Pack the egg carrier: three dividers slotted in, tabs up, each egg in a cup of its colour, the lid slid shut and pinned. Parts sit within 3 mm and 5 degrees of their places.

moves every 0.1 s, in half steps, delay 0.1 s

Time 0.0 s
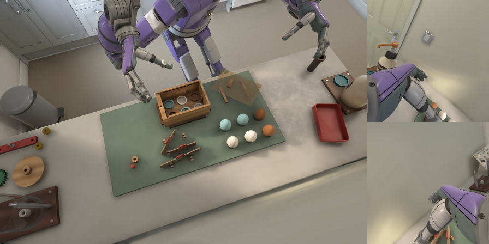C567 R478623333576550459453499412096t515488623i521606624m504606625r487607622e428668396 L592638374448542425416491553096t515512623i521394624m504394625r487393622e626674463

hold
Rm500498500
Ri498500500m500481499r500489501
Ri496500500m500456485r500458494
Ri495500500m502445462r502437467
Rm502460457r503451448
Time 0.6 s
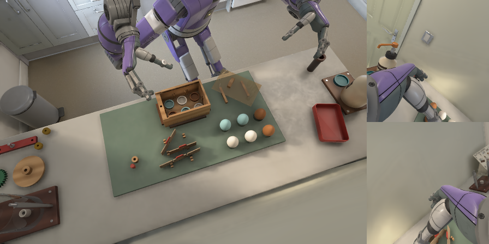C567 R478623333576550459453499412085t515488623i518605624m504571617r487575620e428668396 L592638374448542425416491554096t515512623i521394624m504394625r487393622e626674463

Ri498500500m502484470r502479458
Rr501497480
Rm500499494r500499493
Rm500500495r500500495
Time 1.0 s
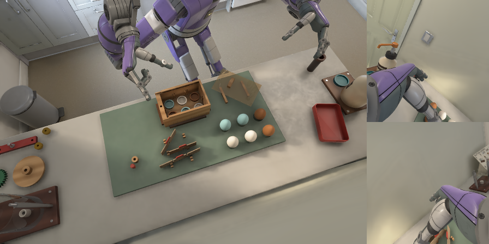C567 R478623333576550459453499412072t515488623i515605624m506544578r490540570e428668396 L592638374448542425416491554096t515512623i521394624m504394625r487393622e626674463

Lm500502500
Li498500500m500519499r500511501
Li496500500m500544485r500542494
Li495500500m502554462r502563467
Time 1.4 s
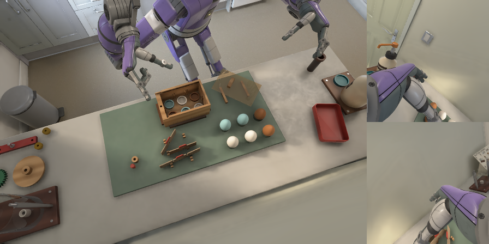C567 R478623333576550459453499412072t515488623i515606624m506544574r490540566e428668396 L592638374448542425416491554096t515512623i520394624m504407625r487401622e626674463

Lm502540457r503550448
Li498500500m502516470r502522457
Lr501502478
Lm500501494r500500492
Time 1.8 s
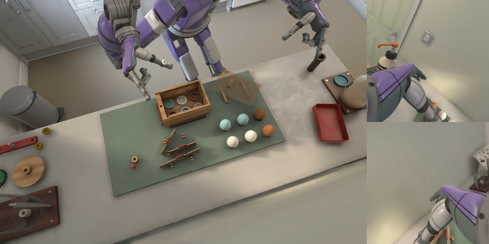C567 R478623333576550459453499412072t515488623i515606624m506544574r490540566e428668396 L592638374448542425416491554072t515512623i516395624m506456580r490461572e626674463

Li500501500m500500496r500499496
R500498500t500506502i500495502 L500498500t500494501i500506501m500500497r500500498
R500496500t500511502i500489502 L500496500t500489501i500511501
R500496500t500511501i500489501 L500496500t500488501i500514501
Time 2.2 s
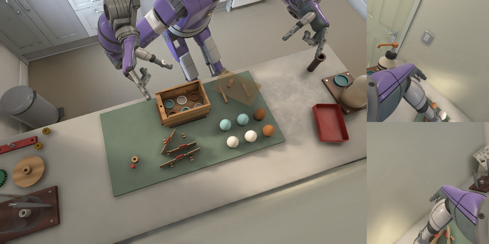C567 R478623333576550459453499412067t515491624i515602625m506544574r490540566e428668396 L592638375448542425416491554066t515509624i515399625m506456575r490460566e626673463

Rt500511500i500488500 L500498500t500487500i500514500
Rt500509499i500490499 Lt500488500i500513500
Rt500510500i500489500 Lt500487500i500511500
Rt500512500i500488500 Lt500494500i500505500
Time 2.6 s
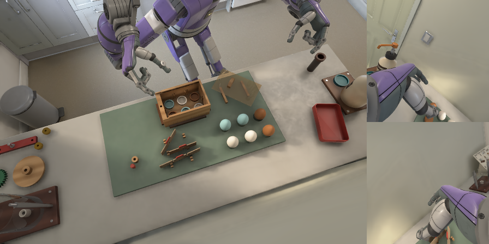C567 R478623333576550459453499412045t515505624i515586625m506544574r490540566e428668395 L592637374448542425416491553041t515492624i515417625m506456575r490460566e626673463

Rt500512500i500488500 Lt500496500i500503500
Rt500510500i500488500 Lt500497500
Rt500509500i500488500 Lt500497500
Rt500509500i500495500 Li500504500m500500499
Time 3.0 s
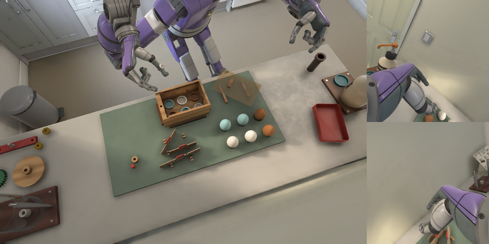C567 R478623333576550459453499412024t515519625i516571625m506544574r490540566e428668395 L592637374448542425416491553032t515486624i516422625m506456575r490460566e626673463

Rt500509500i500495500 Lt500501500i499500500
Rt500502499i500495499 Lt500499500
Rt500500499i500499500 Li500499500
Rt500501500i500499500
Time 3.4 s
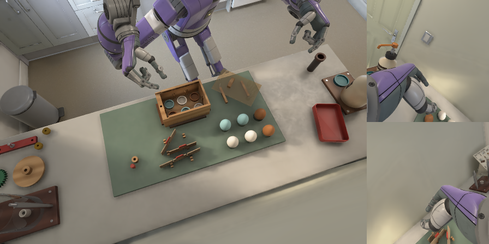C567 R478623333576550459453499412013t515526624i516564625m506544574r490540566e428668395 L592638374448542425416491554031t515485624i515422625m506456574r490460566e626673463

Rt500508499i500494499m500500499r500500499 B499499498
Rt501514497i501487496m500500497r500500497 B497495494
Rt500499500i500501500m500500501r500501500 B494489489
Rt499496501r500500501 B490484483
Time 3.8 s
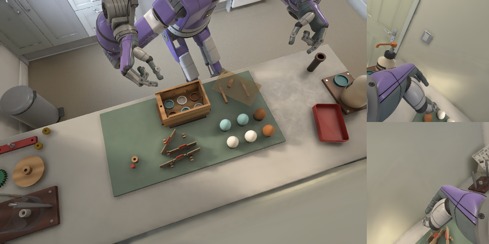C567 R476623333575551458452499412000t516535622i516556623m506544572r490540564e427668396 L590638374447542426417491554030t515484624i515422625m506456574r490460566e625673462

Rt499494502i499508502m500500502 B487479478
B485475474
B482471469
B480468465
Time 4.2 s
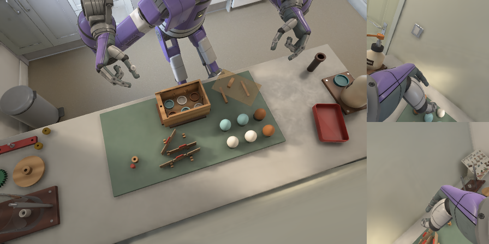C567 R455623334572551453446499416010t515529624i516564625m506544574r490540566e413668400 L572638367442542430421491560030t515484624i515422625m506456574r490460566e615673454

B478466463
B477465462
B476464461
B477464461
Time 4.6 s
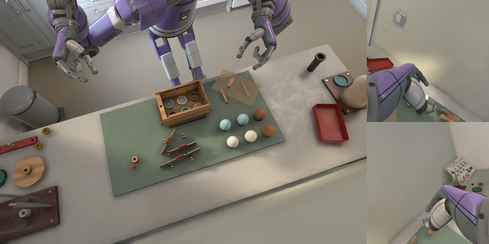C567 R423623340566550445437499423010t515529624i516564625m506544574r490540566e389668410 L543638359435542437428491569030t515484624i515422625m506456574r490460566e596673441

B478464461
B479466463
B480469466
B482472469
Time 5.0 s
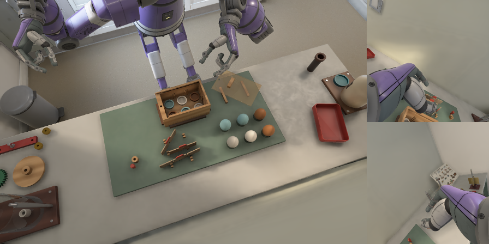C567 R392623349560550438428499430010t515529624i516564625m506544574r490540566e366668422 L512638355428542444436491576030t515484624i515422625m506456574r490460566e574673430

R503498501 B484475473
B487480478
B490484483
B494489489
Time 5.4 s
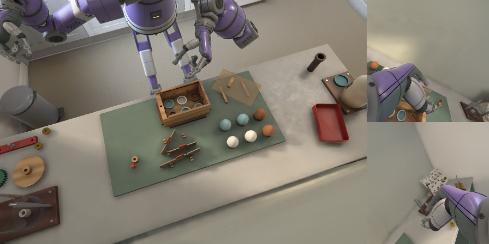C567 R371623357555550433423499436010t515529624i516564625m506544574r490540566e350668433 L492637354424542450442491581030t515484624i515422625m506456574r490460566e558673423

B497494494
hold
hold
hold
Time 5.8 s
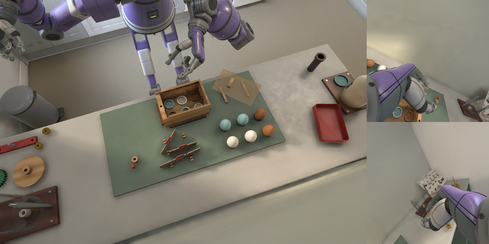C567 R367623359554550432422499437010t515529624i516564625m506544574r490540566e345668436 L488638354423542451443491582030t515484624i515422625m506456574r490460566e554673422

hold
hold
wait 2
E503499
E520496
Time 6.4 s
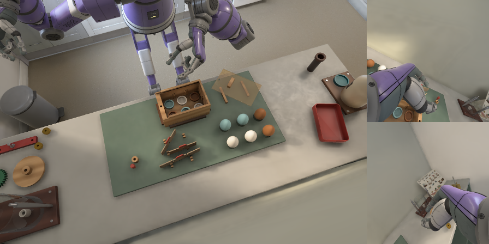C567 R367623359554550432422499437010t515529624i516564625m506544574r490540566e346668436 L488638354423542451443491582030t515484624i515422625m506456574r490460566e554673422

E550490
E584484
E611478
E624476
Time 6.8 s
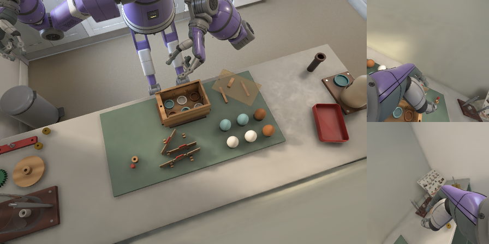C567 R367623359554550432422499437010t515529624i516564625m506544574r490540566e346668436 L488638354423542451443491582030t515484624i515422625m506456574r490460566e554673422

E618477
E596481
E562487
hold
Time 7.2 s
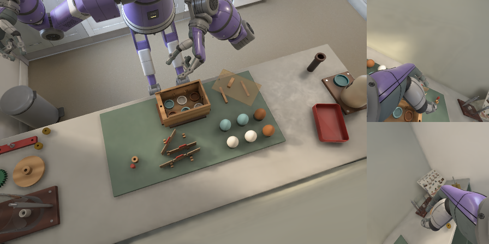C567 R367623359554550432422499437010t515529624i516564625m506544574r490540566e346668436 L488638354423542451443491582030t515484624i515422625m506456574r490460566e554673422

hold
hold
hold
hold
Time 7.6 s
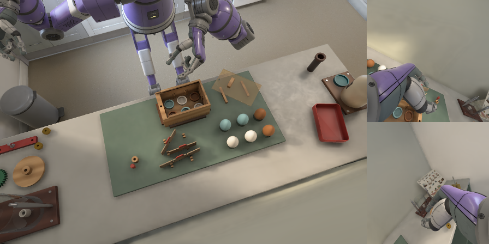C567 R367623359554550432422499437010t515529624i516564625m506544574r490540566e346668436 L488638354423542451443491582030t515484624i515422625m506456574r490460566e554673422

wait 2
R503500499501500498500
R508500494500496494500
R518498489498492487500
R530496485496490480500
R542494482497486472500
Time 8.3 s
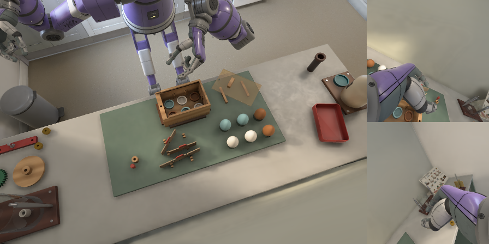C567 R370622358560546434425504434010t515529624i516564625m506544574r490540566e346668435 L488638354423542451443491582030t515484624i515422625m506456574r490460566e554673422

R551492479499482464500
R558488477500478456500
R567484475503476446500
R574480478507472439500e509510467
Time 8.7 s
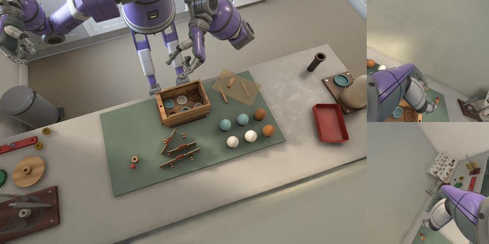C567 R383619353579525444439524424010t515529624i516564625m506544574r490540566e346669432 L488638354423542451443491582030t515484624i515422625m506456574r490460566e554673422

R580474482511470434500e512512464
R581468484518466426500e512512462
R580464488524464419500e514510463
R577460489533460416500e515510461
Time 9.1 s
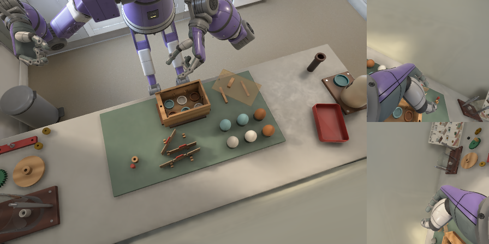C567 R401612350592484465479555419010t515529624i516564625m506544574r490540566e349671424 L488638354423542451443491582030t515484624i515422625m506456574r490460566e554673422

R573454490543456413500e516506457
R567452488552454412500e517504455
R560454484562452413500e517504455
R555456478573448412500e517500453
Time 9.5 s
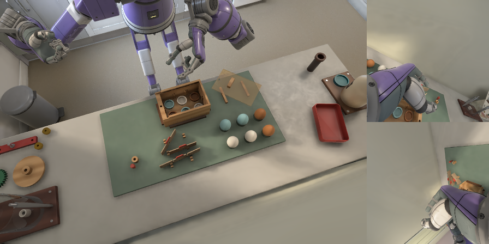C567 R416600348574437478545571446010t515529624i516564625m506544574r490540566e352672415 L488638354423542451443491582030t515484624i515422625m506456574r490460566e554673422

R550462470581444417500e517498453
R546470460590440418500e520496452
R544478449595440421500e522496452
R540488435601440421500
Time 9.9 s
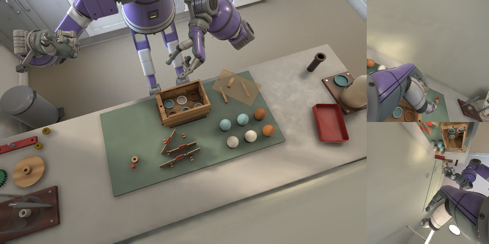C567 R425592340541421455591540514010t515529624i516564625m506544574r490540566e355671405 L488638354423542451443491582030t515484624i515422625m506456574r490460566e554673422

R537498419603444422500
R538512407604448426500
R543526398605450429500
R552544393606454431500
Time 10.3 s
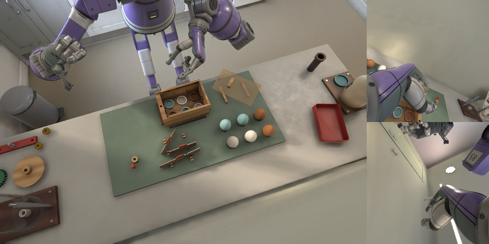C567 R433593320530452417576460551010t515529624i516564625m506544574r490540566e361670394 L488637354423542451443491582030t515484624i515422625m506456574r490460566e554673422

R557562388607462436500
R564576380607474442500
R574590381604484452500e560482439
R586602395600492463500
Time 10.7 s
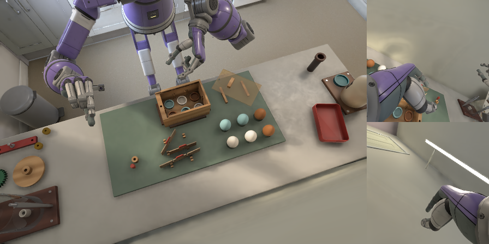C567 R446609295542507409535407509010t515529624i516564625m506544574r490540566e370667383 L488638354423542451443491582030t515484624i515422625m506456574r490460566e554673422

R602610419598494477500
R603604449590496489500
R600602476585496498500e564456451
R594596497578496506500e558452458
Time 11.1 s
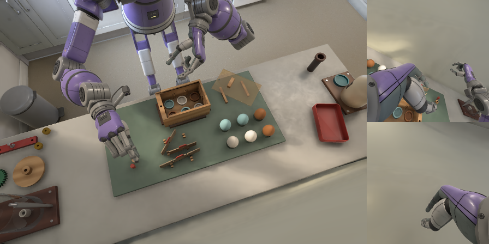C567 R467634281550556435521419446010t515529624i516564625m506544574r490540566e385661370 L488637354423542451443491582030t515484624i515422625m506456574r490460566e554673422

R580584513570496512500e553450465
R564570523561498513500e549454472
R550554529551500517500e543454476
R538546533544502519500e538454479
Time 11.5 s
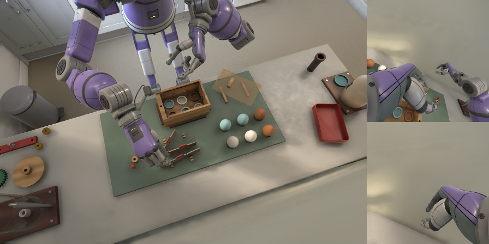C567 R483653286545584471527456414010t515529624i516564625m506544574r490540566e396651363 L488638354423542451443491582030t515484624i515422625m506456574r490460566e554673422

R526534531537502516500e532460485
R519524527531502514500e528466490
R512518523524500512500e524472491
R507512517518500510500e516478495
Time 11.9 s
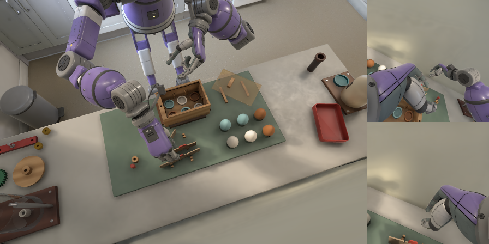C567 R488660293535594494529483406010t515529624i516564625m506544574r490540566e404643359 L488637354423542451443491582030t515484624i515422625m506456574r490460566e554673422

R503506511510500507500
hold
R501502503502500501500
R500500500
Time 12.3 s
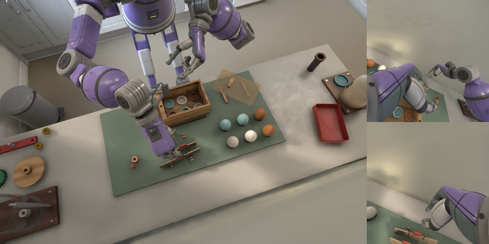C567 R488661295531595500530491405010t515529624i516564625m506544574r490540566e406640359 L488638354423542451443491582030t515484624i515422625m506456574r490460566e554673422

hold
hold
R500510500 L507502498499504496500
R500526500 L516504497499508489500
R500548500499502502500 L527508494497512482500
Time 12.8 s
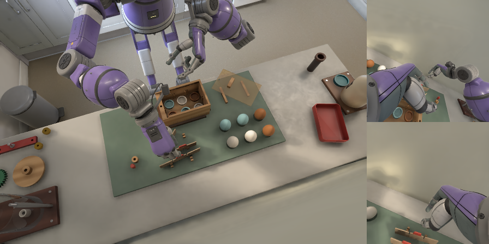C567 R488662295531595501530491405010t515529624i516564625m506544574r490540566e406640359 L489638354423543452444492583030t515484624i515422625m506456574r490460566e555673422

R500564500 L536510493497518476500
R500570500 L542512493497522472500
R500566500 L545512491497522472500
R500552500e494520504 L545514491497522470500
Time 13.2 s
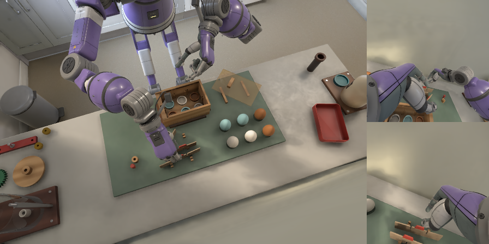C567 R489674295530595500529491405010t515529624i516564625m506544574r490540566e405647360 L496640353426555461454502589030t515484624i515422625m506456574r490460566e562669428

R500534500 L545514491497522470500
R500516500 L545514491495522469500
L542512493495522469500
L542514493497522470500
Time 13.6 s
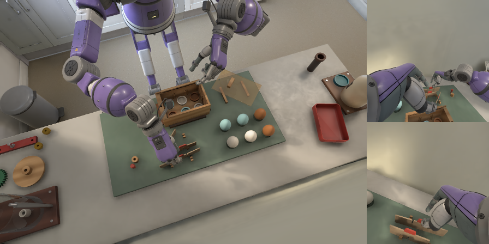C567 R488683295530595500529491405010t515529624i516564625m506544574r490540566e405650361 L506644351434570471471513595030t515484624i515422625m506456574r490460566e568664432

L545514491497522470500
L543516491497522470500
L542514493495522469500
L542516495495522469500
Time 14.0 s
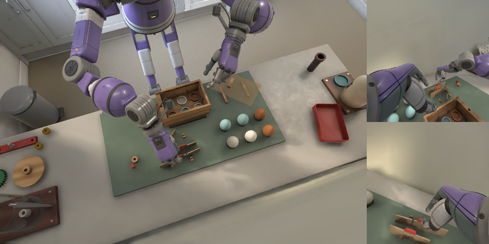C567 R488683295530595500529491405010t515529624i516564625m506544574r490540566e405650361 L516647350448583479492520598030t515484624i515422625m506456574r490460566e571659434

L544516493498524468500
L542516493498524468500
L540514492495522469500
L542516493495522469500
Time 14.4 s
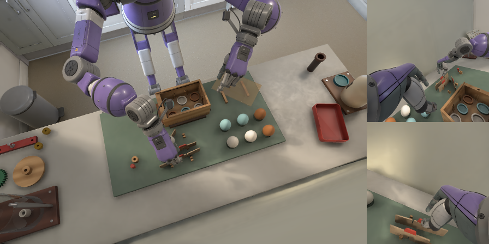C567 R489683295530595500529491405010t515529624i516564625m506544574r490540566e405650361 L526651348465592484513522597030t515484624i515422625m506456574r490460566e573655435

L542514493497522470500
L542514493497522470500
L542516495495522469500
L542518495495522469500
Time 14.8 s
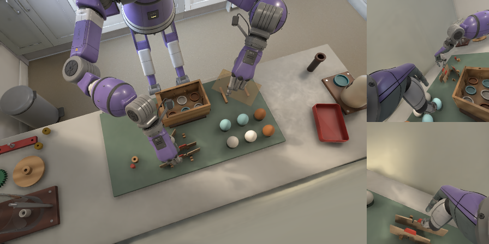C567 R489683295530595500529491405010t515529624i516564625m506544574r490540566e405650361 L536655347484598486534519592030t515484624i515422625m506456574r490460566e574653434

L542518495497522470500
L542518495498524468500
L540516494497522470500
L540516494497522472500
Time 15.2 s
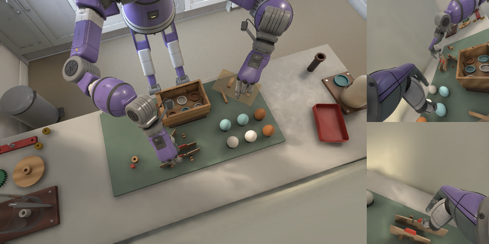C567 R489683295530595500529491405010t515529624i516564625m506544574r490540566e405650361 L545658346504599484553511584030t515484624i515422625m506456574r490460566e574651434

L537516495497520472500
L528510497497514478500
L518508497499510485500
L509504499
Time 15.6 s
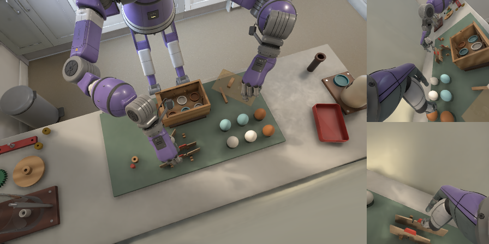C567 R489683295530595500529491405010t515529624i516564625m506544574r490540566e405650361 L554661344521596480565502576030t515484624i515422625m506456574r490460566e575649434

hold
hold
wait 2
R501508503
R501516503
